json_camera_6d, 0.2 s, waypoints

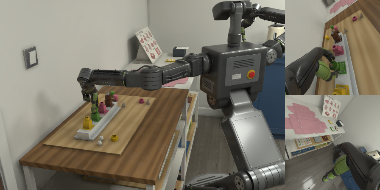R 624 -353 1929, 3 93 37, -34 -33 88, 96, tips 15 -12 123, 21 106 124, 4 106 125, -13 107 122, -28 104 102. L -239 64 1485, 3 93 36, 10 36 -93, 42, tips 15 -18 124, 24 -76 125, 6 -75 126, -10 -41 58, -22 -40 53. Base. Camera 707, -3 -93 -36
{"right": {"position": [0.624, -0.353, 1.929], "rotation": [-0.941, 0.149, -0.305, -0.338, -0.335, 0.880], "gripper": 0.096, "thumb": [0.015, -0.012, 0.123], "index": [0.021, 0.106, 0.124], "middle": [0.004, 0.106, 0.125], "ring": [-0.013, 0.107, 0.122], "little": [-0.028, 0.104, 0.102]}, "left": {"position": [-0.239, 0.064, 1.485], "rotation": [0.995, -0.064, 0.079, 0.097, 0.355, -0.930], "gripper": 0.042, "thumb": [0.015, -0.018, 0.124], "index": [0.024, -0.076, 0.125], "middle": [0.006, -0.075, 0.126], "ring": [-0.010, -0.041, 0.058], "little": [-0.022, -0.040, 0.053]}, "base": [0.000, 0.000, 0.000]}

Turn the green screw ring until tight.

{"right": {"position": [0.624, -0.353, 1.929], "rotation": [-0.941, 0.148, -0.306, -0.338, -0.334, 0.880], "gripper": 0.096, "thumb": [0.015, -0.012, 0.123], "index": [0.021, 0.106, 0.124], "middle": [0.004, 0.106, 0.125], "ring": [-0.013, 0.107, 0.122], "little": [-0.028, 0.104, 0.102]}, "left": {"position": [-0.238, 0.063, 1.485], "rotation": [0.852, -0.218, 0.477, 0.523, 0.303, -0.796], "gripper": 0.044, "thumb": [0.016, -0.018, 0.124], "index": [0.024, -0.076, 0.125], "middle": [0.006, -0.076, 0.125], "ring": [-0.010, -0.041, 0.064], "little": [-0.022, -0.040, 0.056]}, "base": [0.000, 0.000, 0.000]}
